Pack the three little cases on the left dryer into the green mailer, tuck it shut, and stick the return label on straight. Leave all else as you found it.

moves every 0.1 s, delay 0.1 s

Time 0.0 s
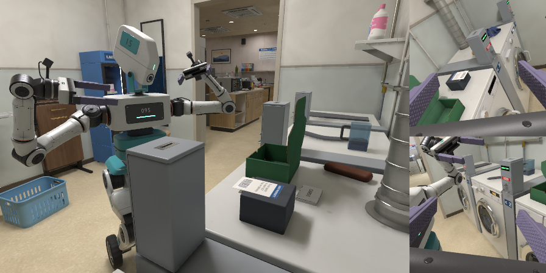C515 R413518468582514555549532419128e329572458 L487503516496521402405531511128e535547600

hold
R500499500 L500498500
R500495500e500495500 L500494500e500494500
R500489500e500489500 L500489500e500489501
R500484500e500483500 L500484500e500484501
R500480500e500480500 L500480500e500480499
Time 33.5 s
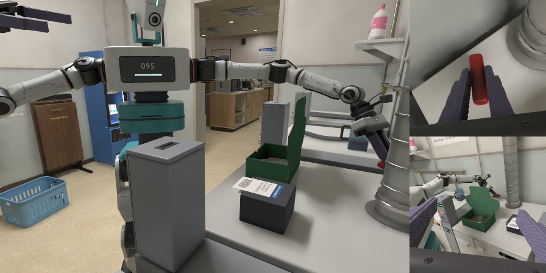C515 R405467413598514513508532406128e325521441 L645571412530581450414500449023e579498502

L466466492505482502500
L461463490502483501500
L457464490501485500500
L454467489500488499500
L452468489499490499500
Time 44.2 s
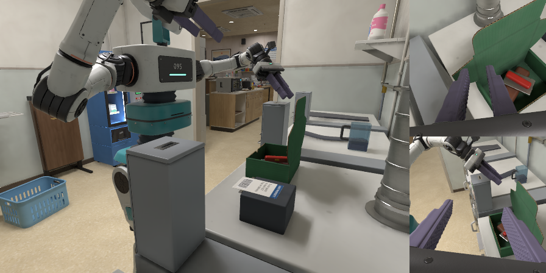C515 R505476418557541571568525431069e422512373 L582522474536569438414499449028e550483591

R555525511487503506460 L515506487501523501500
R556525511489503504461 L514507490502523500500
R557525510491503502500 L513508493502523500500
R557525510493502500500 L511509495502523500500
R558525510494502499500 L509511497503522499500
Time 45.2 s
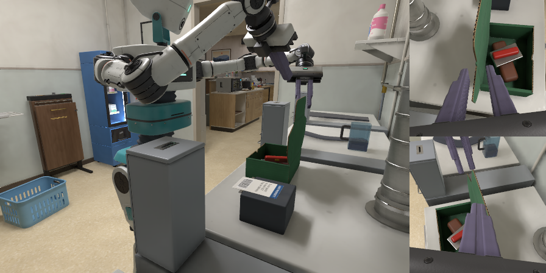C515 R569506430558565549561505421000e468504390 L595532468478580444406499535028e561486563

R545523508497502496500 L505507500506516496500
R533517506498502497500 L504504499505512496500
R518509503
L501500500501502499500
hold
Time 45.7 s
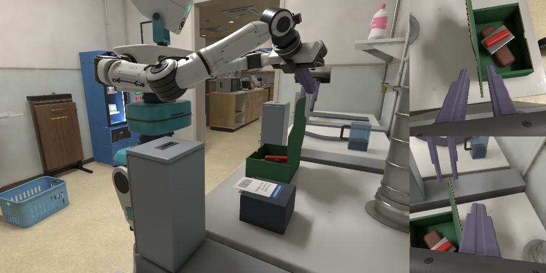C515 R584513433561564546560500420000e476504397 L596534467472585455415500552028e563485551

hold
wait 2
L500499500
L501499499
hold
hold
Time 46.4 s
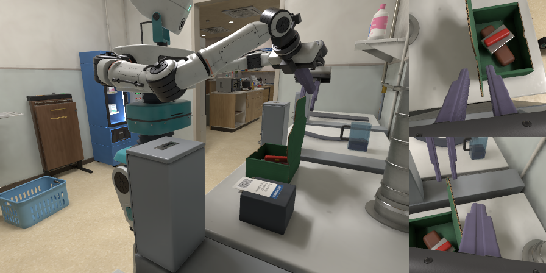C515 R584513433562564546560500420000e476504397 L597533467472585455415500552028e563485551

hold
R500503501 L497506496
R500507500 L495513492
R499510500 L493521488
R499512500 L491526486
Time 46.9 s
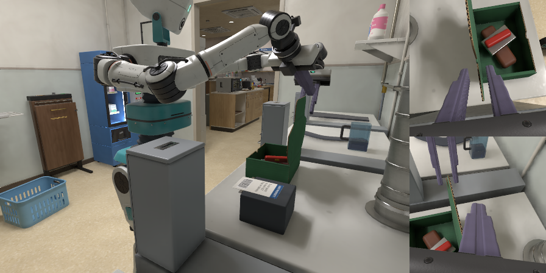C515 R584515433562564546560500420000e475505397 L595537465472585455415500552028e563486550

R499514500 L490528485
R499514500 L491527485
R499511500 L493522488
R500508500 L495516491
R500504500 L497509496
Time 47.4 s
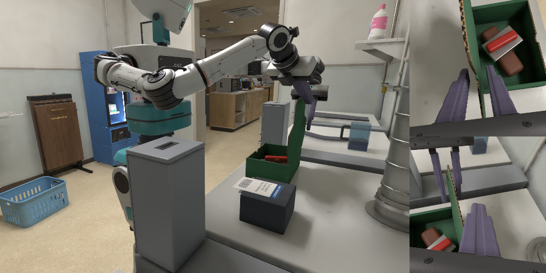C515 R584522433562564546560500420000e474510396 L590552457472585455415500553028e563493547

hold
hold
L500499500500500500472
hold
hold
hold
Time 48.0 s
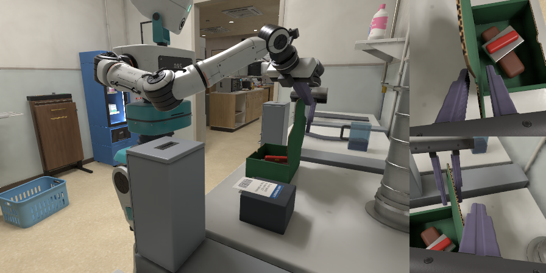C515 R583522433562564546560500420000e474510396 L590552457472585455415500553011e563493547

hold
hold
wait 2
R494501504
R488502508
R482503511e490511493
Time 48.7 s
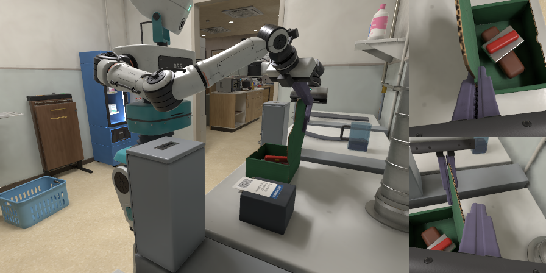C515 R582522434562564546560500420000e472511394 L590552457472585455415500553002e563493547

R478505514e487514492
R477511515e486515492
R478516514
R482523511
R487528508 L502500500
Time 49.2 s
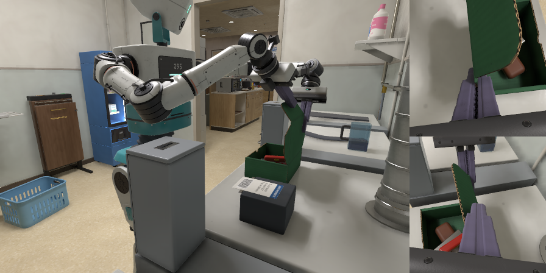C515 R572526440563563545559499419000e465518391 L590552457472585454416502554003e563493548

R493530504
R498530501
R502523499
R502514498
R498500498499499502500
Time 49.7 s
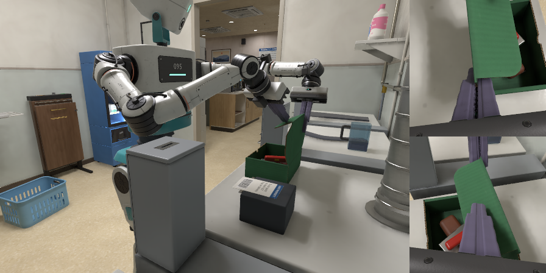C515 R569538442563563546559499420000e461525391 L590552457472585455415501553002e563493547

R496488497499498503500
R494475488498495504500
R491468478496491505500
R486471468494487505500
R484480461494486506524 L500500500500500500518
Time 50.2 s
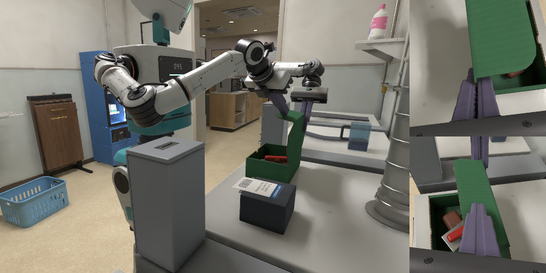C515 R565528435554569549568500426000e464514388 L590552457472585455415500552002e563493547

R486497457495486506500 L500500500
R490512456495487504500
R495526459495490503500
R499533464495492503500 L501500501
R503533480497494502500 L503499505499500500500
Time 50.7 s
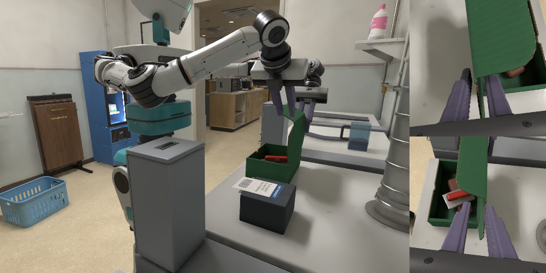C515 R560530414537576553582500443024e466507388 L590552457472585455415500552020e563493547

R506529496498497501500 L506497509498500501500
R508526508 L509495515496500503500
R509523513 L511494519495499503500
R508519513 L511495518495500503500
R506514509 L508496514496500503500
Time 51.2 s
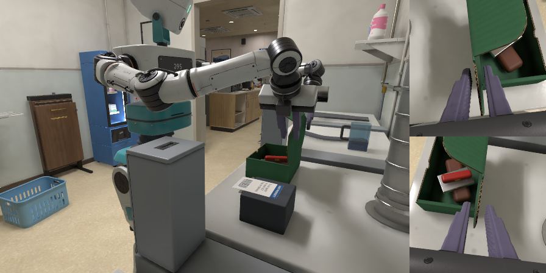C515 R563547413532579553585500448024e470511393 L595550464469581449414500552020e563495553

R503507504 L504498507
R501502501
hold
R500500500500500500476 L500500499500500500480
hold
L500500500
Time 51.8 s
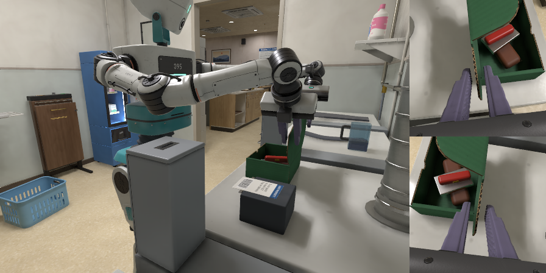C515 R564549415532579553585500448024e471512394 L596549467468579447415500552020e563495554

hold
hold
hold
hold
hold
R499500500500507500500 L499500501500493500500e499494513
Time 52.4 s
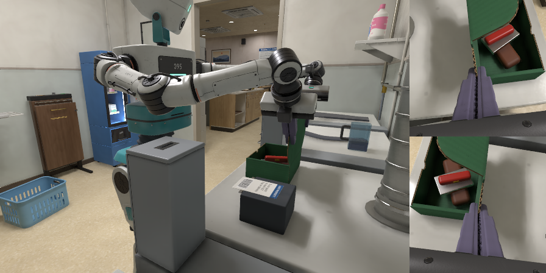C515 R564549415532579553585500448002e471512394 L596549467468579447415500552002e563495554

R498500501500514500500 L498500501501486500500
R496500503499521500500 L495501502501478499500
R496500505500527500500e471517485 L494501502501473500500
R495500506500530500500e475515489 L493501502501471500500
R497500506500530501500 L493501501501470500500
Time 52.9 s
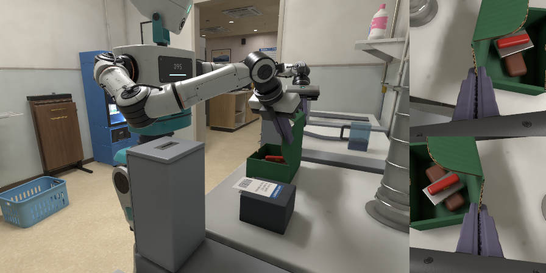C515 R563549416549579537561499420002e460519387 L594549467489578439402500518002e561492569

R498500506500530501500 L493501501502470501500
R498500506501529501500 L493501500502471502500
R498500506500529501500 L494501499502471501500
R499500506500529501500 L494501498502471501500
R501501506500529501500 L494502497501471501500
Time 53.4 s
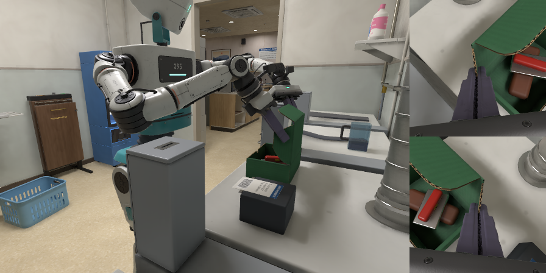C515 R561549420562579501502500400002e457522387 L590549467527578444410500456002e557483577

R501501506500529500500 L495502496501471501500
R501501506500529500500 L495501496501471501500
R502501506501529501500 L496501495501471502500
R503501506500528501500e530486522 L497501495501472501500
R503501505500525500512e527477518 L497501495500475501512
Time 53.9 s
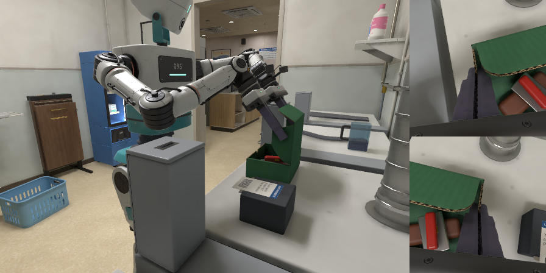C515 R562549423553579468448500414002e473520398 L588549465553578467447500415002e561480560

Re514482508 L498501497500486501500
R500501500500499500500e499490495 L500501499501500501500
R499500498500488500500e487490482 L501501502501512501500
R498500497500480500500 L502501504500521501500
R497498496500476500500 L503499505499524501500
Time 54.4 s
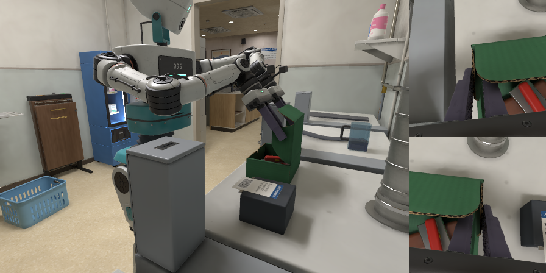C515 R562549423553578468448500415014e474513397 L588549465553579468448501415014e561479557

R496497496501475501500 L502498505500525500500
R493492495501476500500 L501492508500524500500
R488486494500476500500 L500486513500523501500
R484480493500477501500 L500480518501523501500
R484476491500478503486 L501476519502522501486e488497526
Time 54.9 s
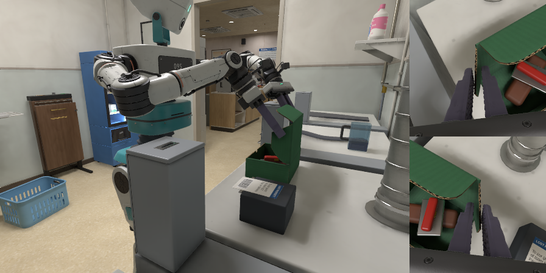C515 R558545420561579495492499400014e458512384 L588545470532579448416500446014e557482577

R492481487500481508500 L508481514507520502500
R502488482499484513500 L516489506512517504500
R508495483498487514500 L518495500513513505500
R509498487497491512500 L515498498512509504500
R505499493498496507500 L508499498507505501500
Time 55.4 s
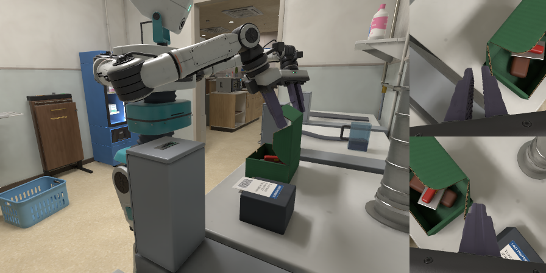C515 R557537412542590511524501403000e460501384 L596537475509590457403499477000e558478572

R501499497499499502500 L503500499
hold
R500501500
hold
L500500500501500500500
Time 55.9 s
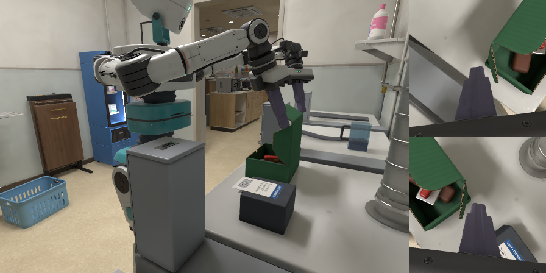C515 R558537411541591511525500403000e462501385 L596537474509590458402500478000e558478570

hold
L500500500500500500500
hold
hold
R502506502 L499506497
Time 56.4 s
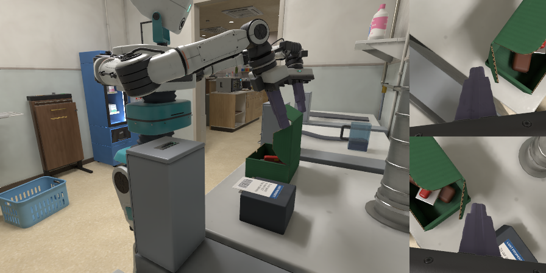C515 R558537411541591511525500403000e462501385 L596537474509591459402500478000e558478570

R505513503 L499513494
R507518506 L498518491
R507519509 L496520490500499500500
R504514510500504500500 L492515492500496500500
R500507511500508499500 L490507494500493500500
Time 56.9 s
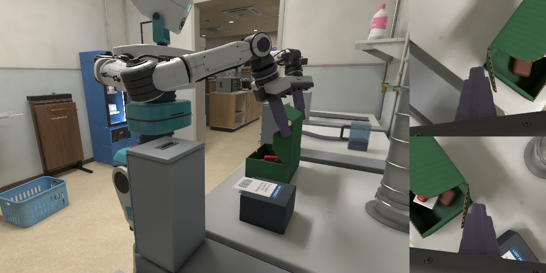C515 R560546415541591510523501403000e464504386 L594546470510591459403500476000e560480567

R499502512500511499500 L489501495500489500500
R499501511500514500500 L490500495499486500500
R499501513500514500500 L489500495499486500500e498489497
R496502514500513500500 L487501498500487500500
R490505514500511500500 L483504502500489500500
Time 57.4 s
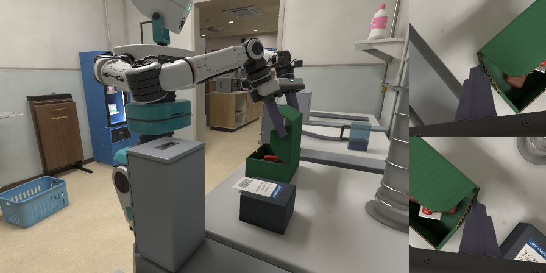C515 R559547421542591499498499400000e466504388 L589546469520591463412500453000e559475566

R484508514501508500500 L479507507500492501500
R481512514501506500500 L478511510500493501500
R481514514501506501500 L479514510500493501500
R482517513501507501500 L480516509500494501500
R484519513501507501500 L482518508500494501500
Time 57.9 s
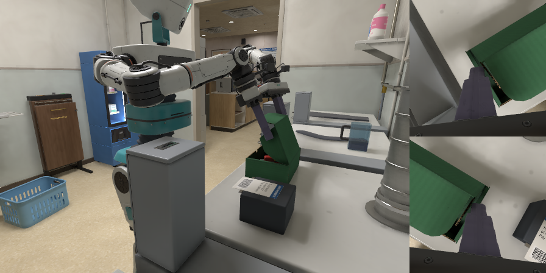C515 R550551427542590493484500401000e464507387 L579551473526591466419501441000e558475569

R485521512500506501500 L483521508500493501500
R487522510500506500500 L485522507499493501500
R489523509501506500500 L487523506500494501500e502504497
R491524508501506501500 L489524505500494501500
R494520506501505501500 L492520503500495501500
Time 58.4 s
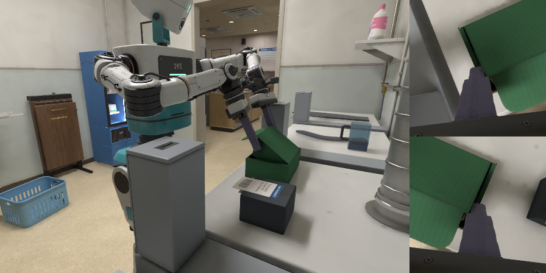C515 R543563431541590487471500404000e463513387 L572562478530591470428500431000e558478570

R496514503501504500500 L495515502500495501500
R496507496500501499500 L498506505500495500500
R497501488500497498500 L500497508500494500500
R501496478499491495500 L496486510499494500500
R507493470498485492500 L492476510499495499500
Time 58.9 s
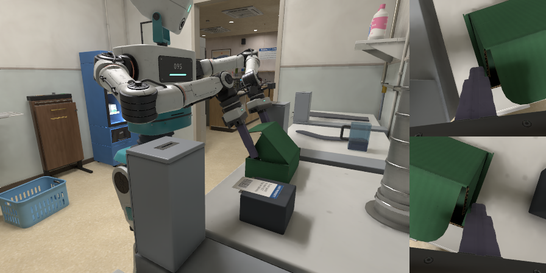C515 R541567429543589487470500405000e460517387 L570566481533590473436500423000e559480569

R514494471498481490500 L488470510499497499500e492485512
R521495476499477490500 L487468508499500498500e491484512
R525497481500475490500 L488469503498504497500
R527498484501475490500 L490471497498509497500
R527498486502475491500 L491473492497512497500
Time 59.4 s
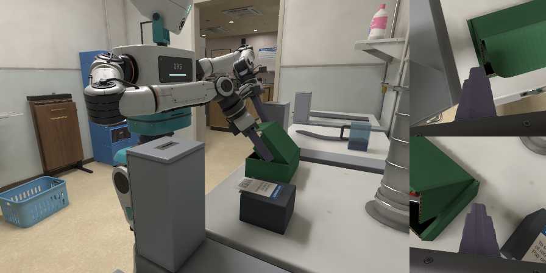C515 R551565415560580507511500401000e444516378 L563549484536588469435500424000e555474576

R528499489502475491500 L490476488496514496500
R531501496503475491500 L488484481497513496500
R534504503503476492500 L486492473497512497500
R535507509503477494500 L485498469497511498500e506493480
R533509514503479495500 L485500469497510499500e506493478
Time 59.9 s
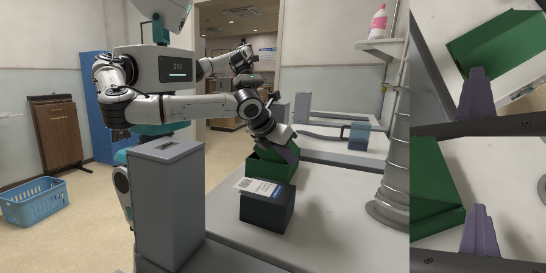C515 R570566413559568543558501418000e455520385 L556540472532583454418501443000e555471574

R528513524502482495500 L484500469496510499500e506496477
R524519534501485497500 L483500468496511498500e506498476
R519520536500489499500 L485500471497510498500e505499478
R514516531499494499500 L489499477497508499500e503500483
R508510519499497500500 L492499486
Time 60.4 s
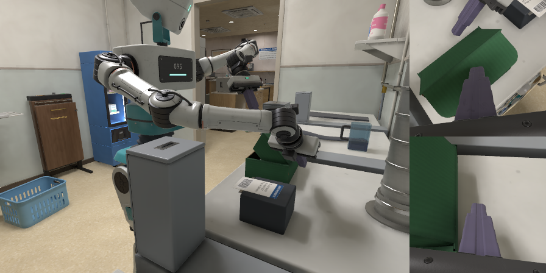C515 R582574429549564559576501435000e474522401 L548540457526580446410500457000e557469563

L496500495499502500500
R501501500
L501500500
hold
R498501501 L499502499
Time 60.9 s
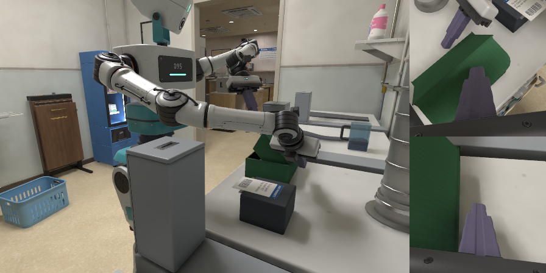C515 R583575432548564559577500437000e477522406 L547540455524579444408500460000e558469561

R496502502 L496506497500499500500
R494503503 L494511495
R493503504500499499500 L493515494500499500500
R494502504 L492518496
R497502502 L493519500
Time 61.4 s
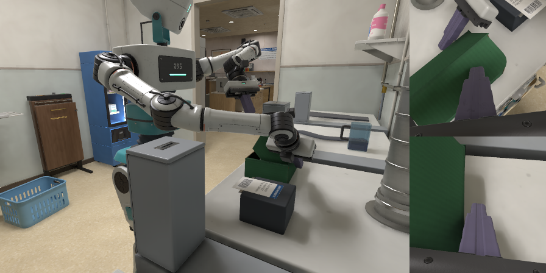C515 R581576433548564560578500437000e474524403 L544545453525579444409500459000e559471556

L494519503e503509495
L495520503e503509495
L499520501e503511495
L504518498e503511496
L508517496e503511496
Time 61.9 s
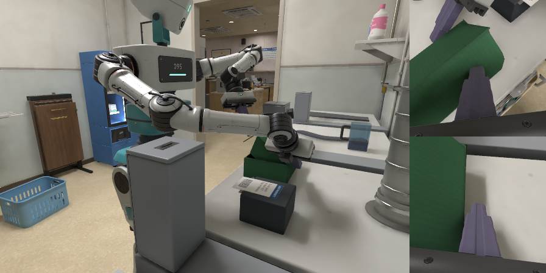C515 R580577434548564560578500437000e474525402 L543557453525579444409500459000e561478552

L510516494e503511496
L509517495e502510495
L505518497e502511495
L501519500e503512497
L499518501e502511495
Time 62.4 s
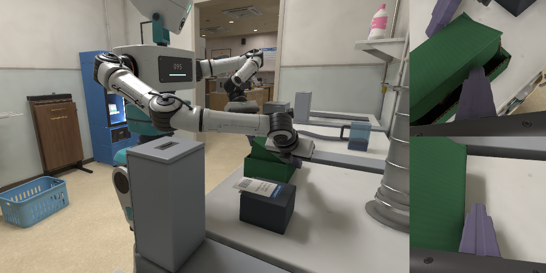C515 R580577434548564560578500437000e474525403 L545566452525579444409500459000e562484550

R499501501 L498511503e501509498
L497501507e500502504
L499489513499499499500
L503477519497500499500
L509472520496500499500
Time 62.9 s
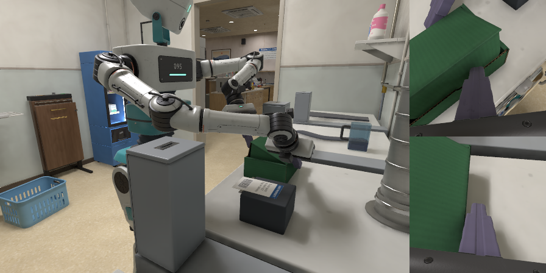C515 R580577434548564560578500437000e474525402 L544565456526578443409500459000e563485552

L515472516496500498500e492488538
L523478504496500498500e492489524
L530486491497500498500
L530492485498500499500
L524495485
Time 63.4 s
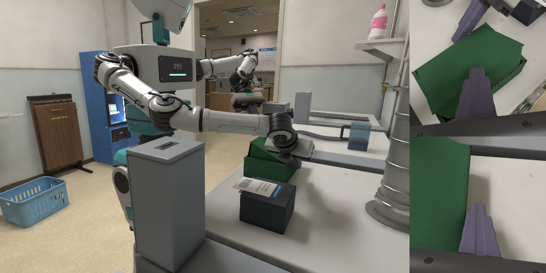C515 R580577434548564560578500437000e473525402 L556554459528573438409500459000e559480568

L515497490499500499500
hold
L501500500
hold
hold
L499504501500501500500
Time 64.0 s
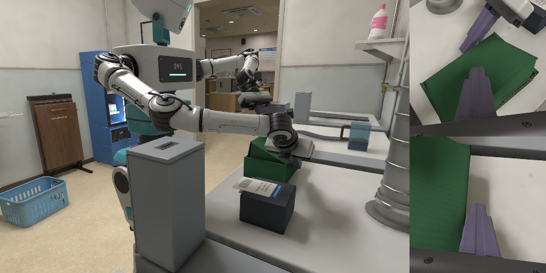C515 R580577434548564560578500437000e473525402 L561552455528572437409500459000e560480567

L496509504500502500500
L494514506500503500500
L493519506500504500500e501509506
L493521506e501511502
L494522505e502513500
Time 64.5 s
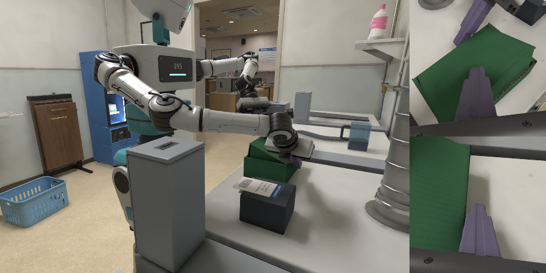C515 R580577434548564560578500437000e473525402 L558560458525572435407500464000e560485569

L495520504e502513498
L497517502
L498514501
L499512501
L500507500e500511501
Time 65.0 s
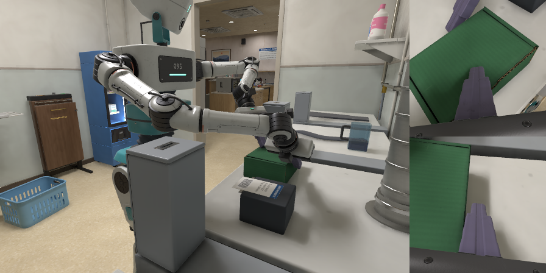C515 R580577434548564560578500437000e473525402 L556569459525572435407500464000e561491568

L500501500e500508505
L500496500
L500492500
L500493500
hold
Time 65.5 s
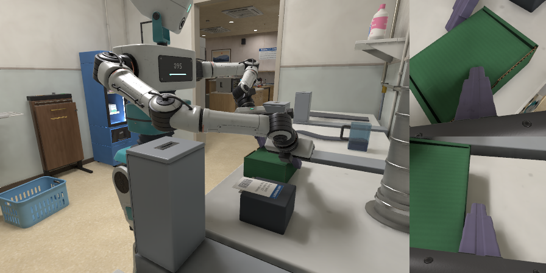C515 R580577434548564560578500437000e473525402 L556568459525572436407500464000e561492569

hold
R500499499 L500498499
R499495492500503500500 L500493499
R497490484500507501500 L500488500499501500500
R491483477500511501500 L501482500
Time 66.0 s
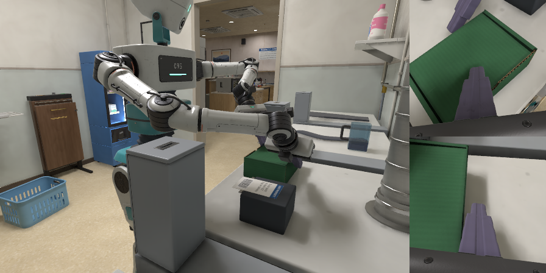C515 R580575430551565557575500433000e471524399 L556564459525572435407500464000e560490570

R485476475500513500500 L502478500498500499500
R477473480500515500500 L504481501496499498500
R470472487500517500500 L506486501495498498500e497498512
R465472493500518500500 L508488503495497499500
R460472497501520501500 L511488505496496499500
